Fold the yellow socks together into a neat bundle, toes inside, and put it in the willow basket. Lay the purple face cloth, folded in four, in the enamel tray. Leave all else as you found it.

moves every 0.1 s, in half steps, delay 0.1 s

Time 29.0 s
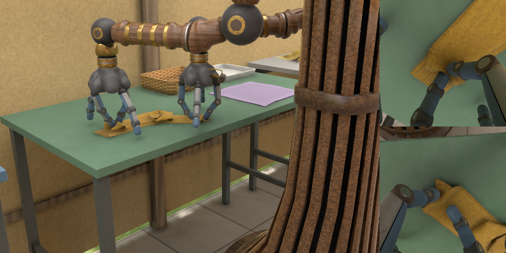C518 R509601603500600500401500510020t500481679i645500659m500521678r358500661e611520622 L440599578500600500566500575000t500522677i615500677m500503676r385500677e536521538

Rt500505500m500496501
Rt500504500
Rt500504501m500497501
Rt500504501m500497501
Rt500504501m500497501
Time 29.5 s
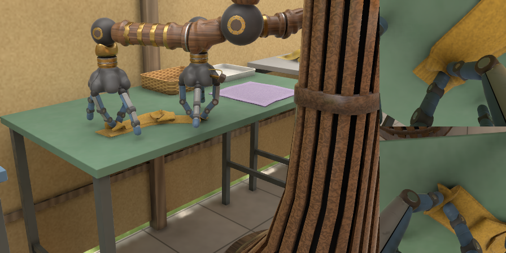C518 R509601603500600500401500510004t500490679i645500659m500514678r358500661e611520622 L440599578500600500566500575000t500522677i615500677m500503676r385500677e536521538

Rt500505500m500496501
Rt500505501m500498501
Rt500509495i499500500m500489494r498500498
Rt500518488i496500503m500476484r501500501
Rt500524483i493500505m500467477r505500504
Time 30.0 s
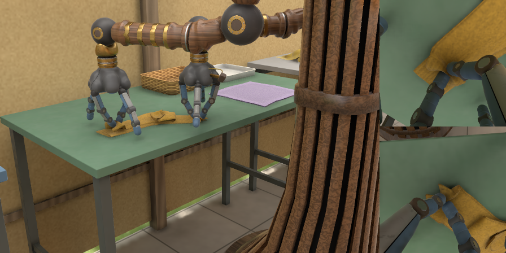C518 R509601603500600500401500510000t500494680i642500661m500512679r359500662e611520622 L440599578500600500566500575000t500522677i615500677m500503676r385500677e536521538

R499498498i494500505r507500505
R490476498i496500503r508500506
R481458495i498500502r508500506
R478452495i498500501r508500505
R486466496r504500502
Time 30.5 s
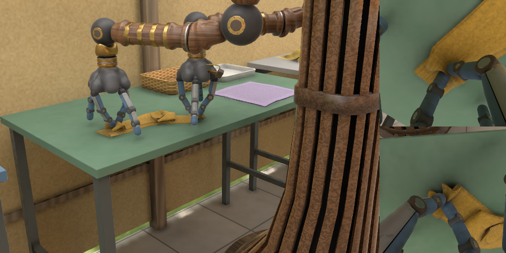C518 R506594602500600500401500510000t500493680i630500670m500511679r371500671e608519623 L440599578500600500566500575000t500522677i615500677m500503676r385500677e536521538

R496484498i497500502r501500501
Ri495500503r504500502
hold
Rr503500501
Ri497500501r503500502
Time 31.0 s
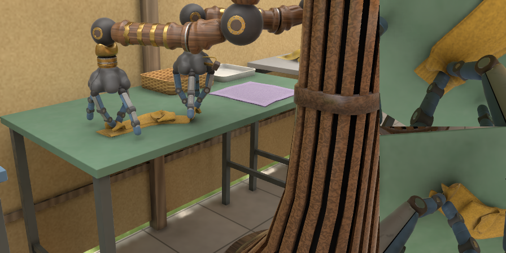C518 R505591602500600500401500510000t500493680i624500674m500511679r377500674e607519623 L440599578500600500566500575000t500522677i615500677m500503676r385500677e536521538

Rr504500502
Ri497500501
R497498500500498500500i495500502r502500500
R480482501500494500500i495500502r502500500
R459466500500490500500i495500502r503500501
R436462501500484500500r503500501
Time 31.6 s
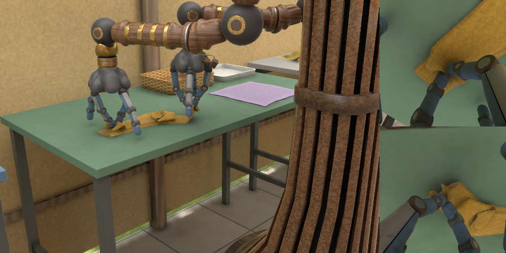C518 R500588602500600500400500506000t500493680i617500676m500511679r382500676e602518625 L440599578500600500566500575000t500522677i615500677m500503676r385500677e536521538

R422470502500480500500
R417494503500480500500
R422518502500480500500
R433532501498478501500
R446536500498480501500
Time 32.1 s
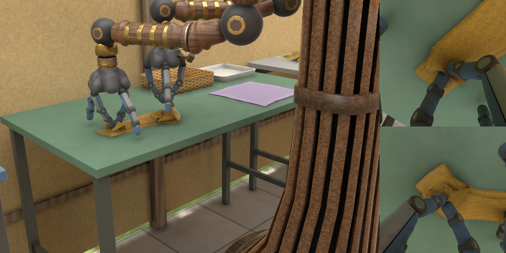C518 R479588603501600500401501486000t500493680i616500677m499511679r385500677e579510628 L440599578500600500566500575000t500522677i615500677m500503676r385500677e536521538

R462532501
R472522500
R486512501
R499504498500500503500
hold
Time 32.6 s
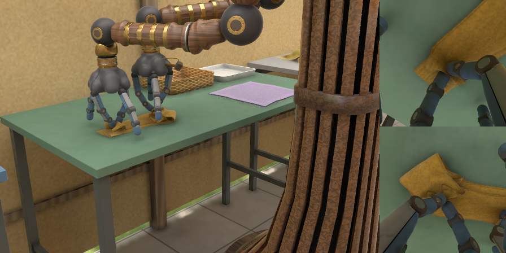C518 R472593603501600500402501482000t500493680i616500677m499511679r385500677e571505628 L440599578500600500566500575000t500522677i615500677m500503676r385500677e536521538

hold
R503502500t500523484m501469478r499500500
Rt500511490i509500496m501481486r491500496
Rt500489499i521500489m501503496r483500491
Rt500479499i527500482m501518500r476500485
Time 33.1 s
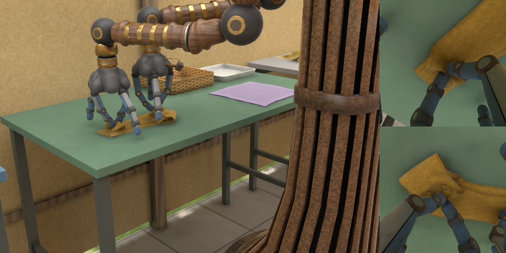C518 R472593603500600500402500482000t500491678i626500672m499510677r376500673e571506628 L440599578500600500566500575000t500522677i615500677m500503676r385500677e536521538

Rt500478501i519500485m501522502r484500489
Rm500517503r486500489
Rt500495500i507500494m500507501
Rm500501501r495500496
R503494500i503500497
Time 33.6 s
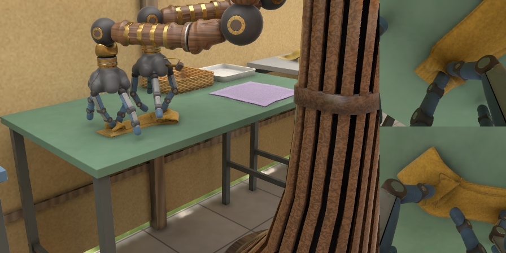C518 R472593603500600500402500482041t500469679i643500660m500531679r354500657e571506628 L440599578500600500566500575000t500522677i615500677m500503676r385500677e536521538

R501466502i504500496
R508442509
R534442535i503500497
R564456562i503500497 L507496502498502501500
R584476576 L523478512498506501500
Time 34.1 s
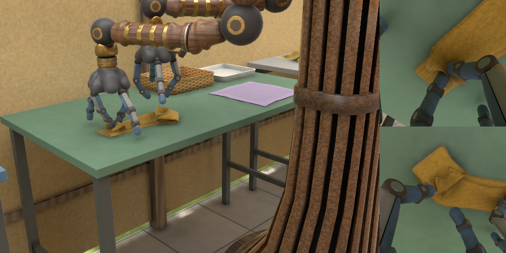C518 R478580610500600500402500482041t500469679i641500662m500530679r354500657e581510631 L440599578500600500567500575000t500522677i615500677m500503676r385500677e536521538

R593492581i503500497 L539458522500510500500
R596498585 L553444529500520500500
R594498586i503500497 L562436534500532500500
R593498584i507500494 L565434538500536500500
R593498581 L567442541499534498500
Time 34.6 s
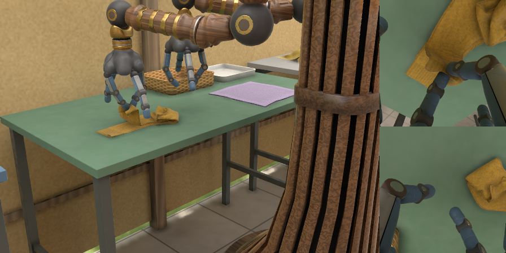C518 R502578633499600499402499482041t500469679i640500663m500530679r354500657e606519629 L454583587499600500581501558000t500522677i615500677m500503676r385500677e543520531

R585498575i505500496 L575462544500534497500
R573498567i503500497 L579488546500536497500
R561500556i501500499 L578520545499536498500
R548502543 L571542542500534500500
R529502523 L563548536502528499500
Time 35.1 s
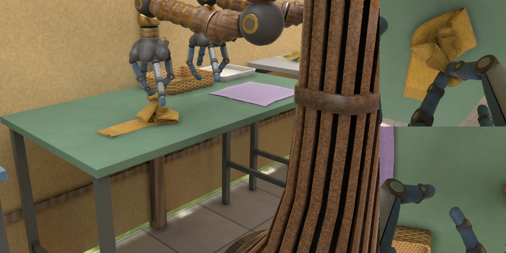C518 R521577649500600499402499482041t500469679i646500658m500530679r354500657e620521623 L474583599499600499596501529000t500522676i615500677m499503676r385500677e547519525

L554542531502520499500
L540534524502512499500
L531526516
L516512507
L507504502
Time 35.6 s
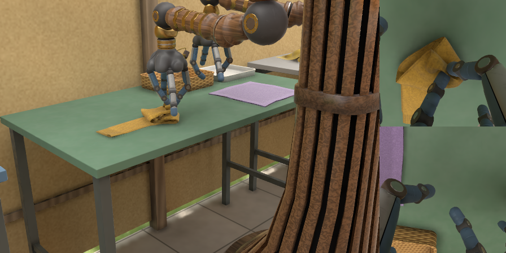C518 R522577650500600500402500482041t500469679i646500658m500530679r354500657e621521623 L484590605500600500598500519000t500522676i615500677m499503676r385500677e548519523

hold
hold
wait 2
L499502498
hold
hold
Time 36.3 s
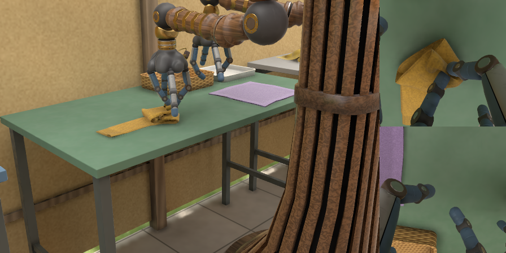C518 R522577650500600500402500482041t500469679i646500658m500530679r354500657e621521623 L484591605500600500598500519000t500522676i615500677m499503676r385500677e548519523

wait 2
Lt500485492i502500500m501521484r498500499
Lt500492496i511500495m501504494r488500494
Lt500503500i522500487m501480503r477500486
Lt500508502i522500486m501469503r478500486
Lt500511503i516500489m500470503r484500489
Lt500506502i510500492m500481502r490500493
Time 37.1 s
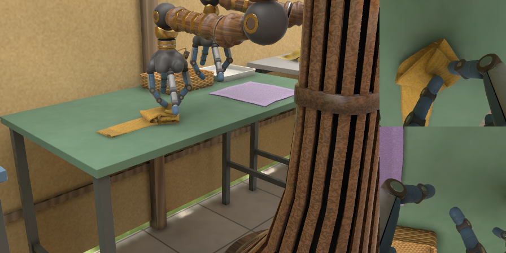C518 R522577650500600500402500482041t500469679i646500658m500530679r354500657e621521623 L484591605500600500598500519032t500529678i639500663m500477678r360500663e548519523

Li507500495m500492501r494500495
Lm500498501
L502490499500494500500r498500498
L503460497500482500500r496500496
L488444489500472500500
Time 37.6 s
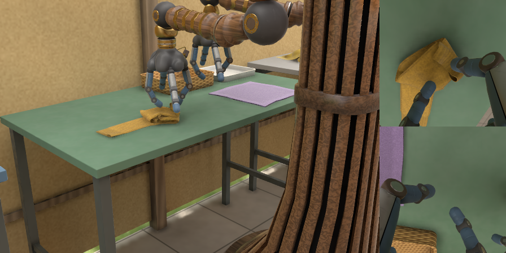C518 R522577650500600500402500482041t500469679i646500658m500530679r354500657e621521623 L484587605500600500597500525042t500531679i646500657m500469679r357500660e549519523

L451458465500470500500
L419484445500468500500
L401504436500468500500
L397516435498468501500
L398520433498468501500
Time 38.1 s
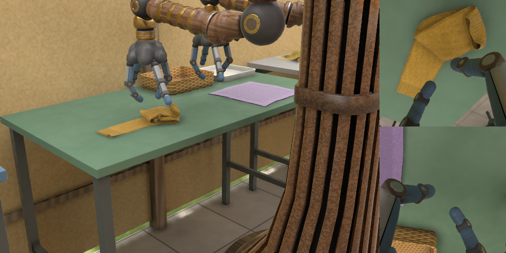C518 R522577650500600500402500482041t500469679i646500658m500530679r354500657e621521623 L463583591500600500585500553042t500531679i646500657m500469679r357500660e546520529

L405520438498468501500
L416516445498470501500
L428514453500472503500
L444512463500478503500
L461508475500488503500
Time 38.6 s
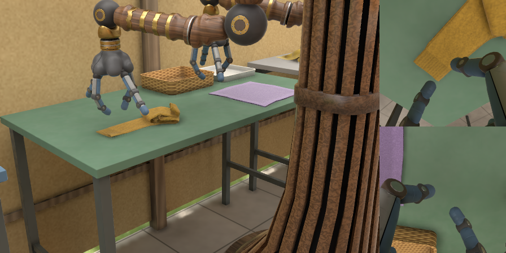C518 R522577650500600500402500482041t500469679i646500658m500530679r354500657e621521623 L441587577501600500568499573042t500531679i646500657m500469679r357500660e537521538

L481504487
L497500497498498501500
hold
hold
L503502500
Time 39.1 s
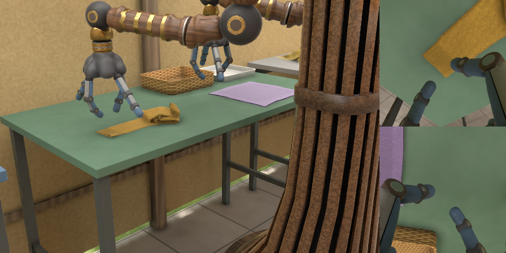C518 R522577650500600500402500482041t500469679i646500658m500530679r354500657e621521623 L438587576500600500566500575042t500531679i646500657m500469679r357500660e535521539

hold
L503502500
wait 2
L510526502
L515550506500502500500
L512558505
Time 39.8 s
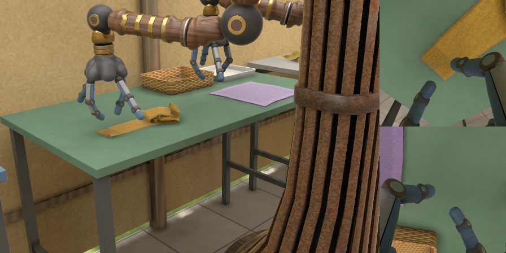C518 R522577650500600500402500482041t500469679i646500658m500530679r354500657e621521623 L440594576501600500567500575042t500531679i646500657m500469679r357500660e536521538

L508552504
L506542501
L504530499
L502514499
hold
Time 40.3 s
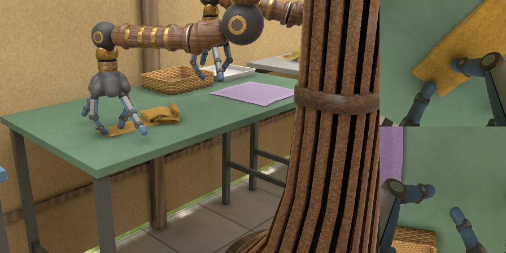C518 R522577650500600500402500482041t500469679i646500658m500530679r354500657e621521623 L441601577500600500567500575040t500530678i646500657m500470679r357500660e536521538

Lt500500501
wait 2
Lt500499501m501500501r497500497
Lt500495500m500504500
hold
Lt500495500m500504500r497500497
L503508497t500496501m500504501
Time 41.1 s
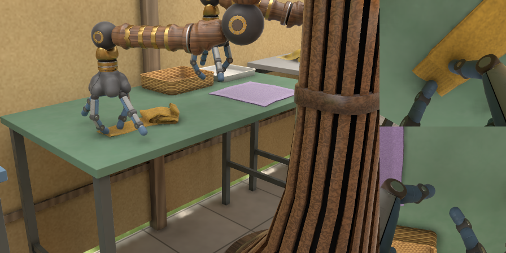C518 R522577650500600500402500482041t500469679i646500658m500530679r354500657e621521623 L441601577500600500567500574031t500525678i646500657m500474678r357500661e536521539

Lt500496501
Lt500496501m500504501
Lt500495500m500504500
Lt500495500m500504500
Lt500496500m500504500
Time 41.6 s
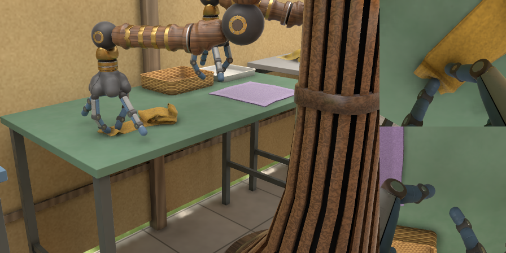C518 R522577650500600500402500482041t500469679i646500658m500530679r354500657e621521623 L441601577500600500567500575014t500515678i646500657m500482678r358500661e536521538

Lt500496501m500503501
Lt500497501m500503501
Lt500496501m500503501
Lt500496500m500504500
Lt500501500m500504500
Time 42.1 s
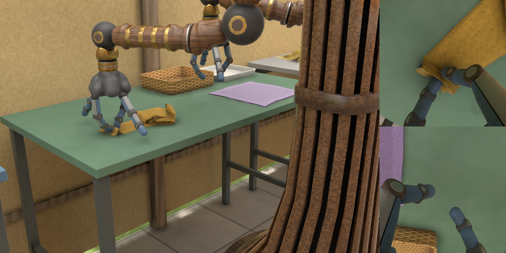C518 R522577650500600500402500482041t500469679i646500658m500530679r354500657e621521623 L441601577500600500567500574003t500509679i646500657m500487679r358500661e536521538

Lt500497498m500503498
Lt500489493i495500504m500515491r499500499
Lt500481489i493500506m500524484r502500502
Lt500478486i492500506m500530479r506500505
L511494507i492500506r507500505
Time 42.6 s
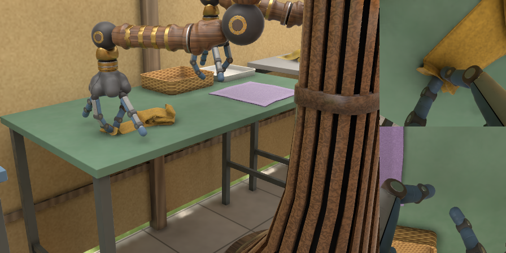C518 R522577650500600500402500482041t500469679i646500658m500530679r354500657e621521623 L441601577500600500567500575001t500508679i638500664m500488678r362500665e536521538

L521472519i492500506r508500505
L528452531i492500505r506500504
L535442536i492500505r508500505
L534446532i492500505r508500505
L529456528i492500505r507500504
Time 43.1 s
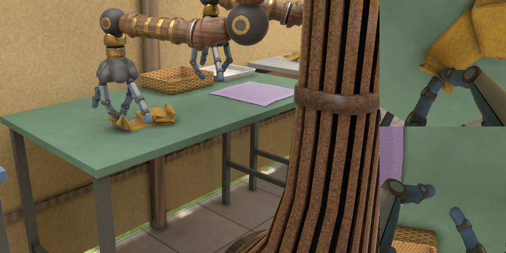C518 R522577650500600500402500482041t500469679i646500658m500530679r354500657e621521623 L448589585500600500567500575001t500508679i627500671m500488678r374500672e540521536

L517474517i491500505r505500503
L506490508i492500504r504500502
Li494500503
Li496500502
Lr502500501
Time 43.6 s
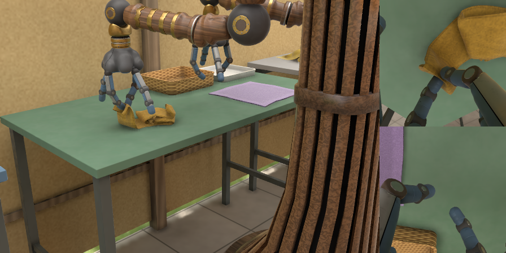C518 R522577650500600500402500482041t500469679i646500658m500530679r354500657e621521623 L450586587500600500567500575001t500508679i616500677m500488678r380500676e540521536

hold
hold
L514488504500504500500
L530472514500512500500r501500500
L549460525501524502500
L565458532500534500500r501500500e516498472
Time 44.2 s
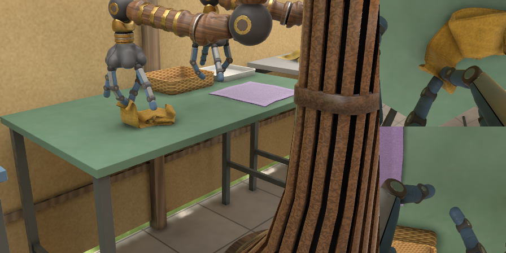C518 R522577650500600500402500482041t500469679i646500658m500530679r354500657e621521623 L457579591500600500576500565001t500508679i616500677m500488678r382500676e543521533

L573474538500540500500r502500501
L577500540500540500500
L573524538499540498500
L568540535499540498500
L559544531502538499500
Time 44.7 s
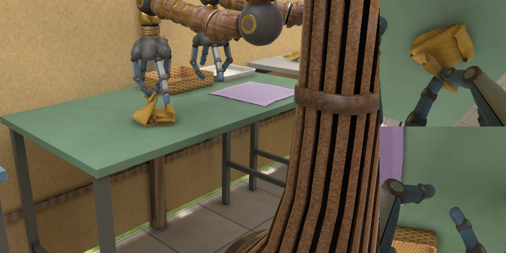C518 R522577650500600500402500482041t500469679i646500658m500530679r354500657e621521623 L477583602499600499595501532001t500508678i616500677m499488678r384500677e546520526

L553540526502534499500
L541532521502522499500
L531526516
L520516509
hold
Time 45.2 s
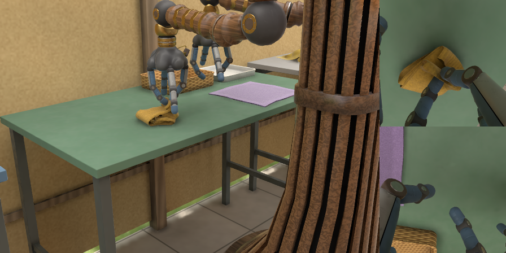C518 R522577650500600500402500482041t500469679i646500658m500530679r354500657e621521623 L485589606500600500598500519000t500508678i616500677m499488678r384500677e548519523

hold
hold
L502502499500502500500
hold
hold
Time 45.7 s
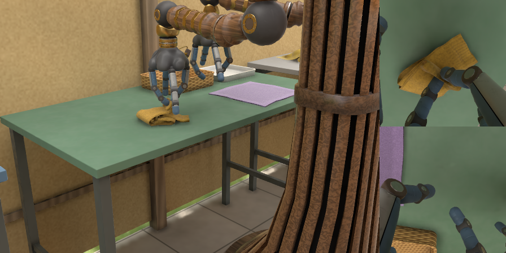C518 R522577650500600500402500482041t500469679i646500658m500530679r354500657e621521623 L485589606500600500598500518000t500508678i616500677m499488678r384500677e548519523

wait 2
Rt500499501m500502501r501500501
Rt500485505i493500505m500516504r507500505
Rt500458508i481500514m500543507r519500514
Rt500443504i471500517m500563502r529500517
Rt500448497i472500515m500559496r528500515
Rt500463492m500539492
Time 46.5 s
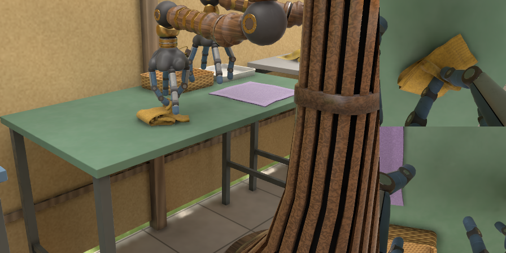C518 R522577650500600500402500482161t500410685i618500675m500591685r382500675e621521623 L485589606500600500598500518000t500508678i616500677m499488678r384500677e548519523

Rt500479493
Rt500489496
hold
Rt500499500
Rt500509501i494500500m500494500r506500500 Lt500483488i503500498m501525482r497500498
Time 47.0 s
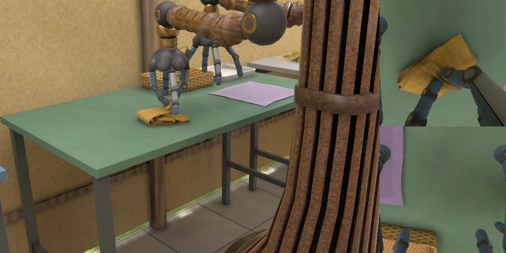C518 R522577650500600500402500482195t500388678i610500679m500609679r390500679e621521623 L485589606500600500598500518000t500508678i616500677m499488678r384500677e548519523

Rt500514501i488500500m500489500r512500500 Lt500498495i514500492m501509492r486500492
Rt500504501i496500501m500496501r504500501 Lt500511498i524500485m501489499r483500490
Rt500508502i486500503m500486503r514500503 Lt500518501i521500487m501481501r478500486
Rt500500499i497500499m500497499r503500499 Lt500522502i514500490m501478503r481500487
Ri499500498r500500498 Lt500513502i509500493m501488503
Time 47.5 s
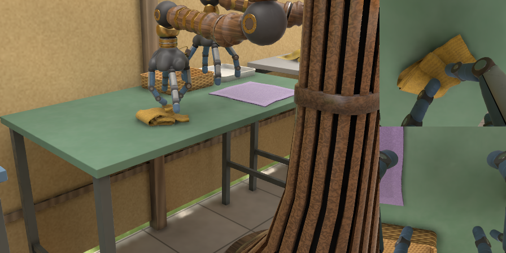C518 R522577650500600500402500482172t500402680i595500681m500594681r405500681e621521623 L485589606500600500598500518034t500526678i640500662m499473678r359500662e548519523

Rt500500498i503500498m500503498r497500498 Lm501496501
Rt500506501i491500501m500491501r508500501
Rt500515503i478500503m500479503r522500503 L503486500500496500500t500499500m500501500r498500498
Rt500499500i502500500m500503500r498500500 L504458499500492500500t500499500
R491502489500506500500 L488444489500490500500
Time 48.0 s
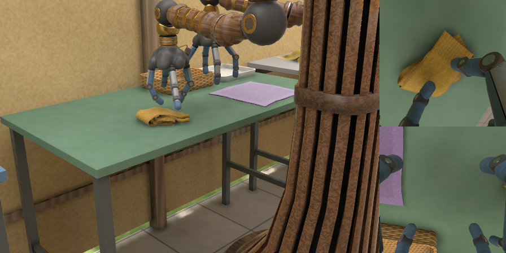C518 R522577650500600500402500482156t500409681i585500681m500585681r414500681e621521623 L485585606500600500598500521042t500531679i646500658m500469679r356500660e548519523

R472504469500520500500t500493498 L456450472500490500500r497500497
R453504446500530500500 L426466460500490500500
R437506430500532500500 L408484451500490500500
R430508421500532500500 L400496448500490500500
R425506419500532503500 L399500446498490501500
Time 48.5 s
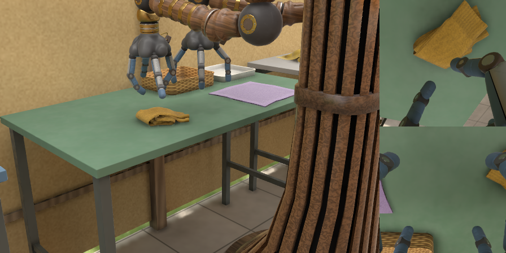C518 R508578635501600501400501508175t500403679i597500679m500598679r403500679e610520627 L465577596500600501595499530042t500531679i646500658m500469679r356500660e544520529

R423506416500532503500 L400498448498490501500
R424506415498532501500 L400498448498490501500
R426506416498532501500 L401500449498490501500
R430506421497532503500 L403498448500490503500
R436506426498530504500 L408498451500488503500
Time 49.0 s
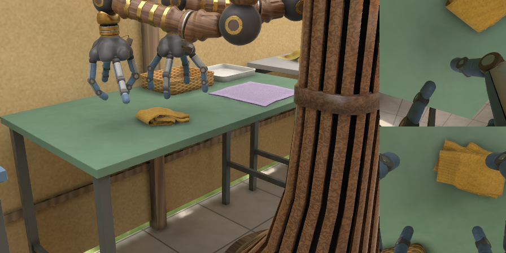C518 R487580613501600501408501538175t500403679i597500679m500598679r403500679e589514630 L437576581501600501592499539042t500531679i646500658m500469679r356500660e532521542

R444504435498530504500 L419498458498488501500
R453502446498526501500 L432498465497492503500
R463502458498518501500 L445498470498496504500
R476502471497510503500 L462498479
L485500491
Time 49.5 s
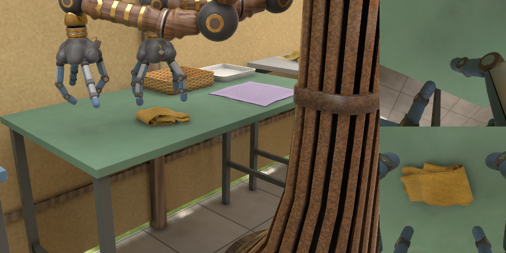C518 R474581599501600500418501557175t500403679i597500679m500598679r403500679e575508627 L419576572500600500589500545042t500531679i646500658m500469679r356500660e521519551

R502500499
hold
hold
L503500500
hold
